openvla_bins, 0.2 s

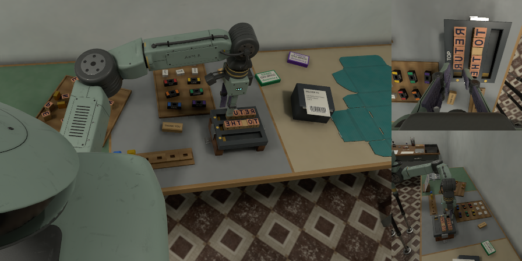R 101 -73 1009, -7 60 80, 20 79 -58, 27. Base. Camera 865, 7 -60 -80

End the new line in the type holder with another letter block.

97 120 126 129 115 111 67 128 128 128
